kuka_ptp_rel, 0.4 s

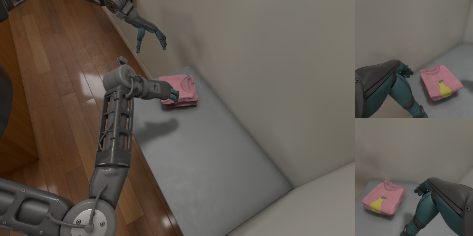R joints 68 37 -75 115 39 -78 93, 537 -28 213, 5 34 -94, 98 -17 -1, 96, tips 15 -13 123, 21 106 124, 4 106 126, -12 107 122. L joints 79 67 -86 109 72 -45 49, 571 237 212, -2 -34 -94, -100 8 0, 96, tips 15 12 123, 21 -106 124, 4 -106 126, -12 -107 122. Torso joints 374. Base. Camera 444 -500 816, 18 50 -85, 95 -30 2

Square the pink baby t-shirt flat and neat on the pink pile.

END
